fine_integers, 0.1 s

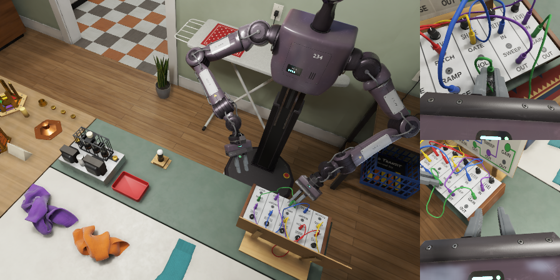R 492 -80 201, 52 51 -69, 70 -71 0, 26. L 483 181 95, 60 -36 -72, -51 -86 0, 10. Base. Camera 1167 -9 1277, -56 -20 -80, -41 91 7
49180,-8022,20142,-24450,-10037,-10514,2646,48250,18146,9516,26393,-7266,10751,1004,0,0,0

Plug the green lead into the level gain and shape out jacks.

49207,-7998,20119,-24462,-10032,-10481,2646,48176,18177,8545,26455,-7276,10643,2,-3,-4,0
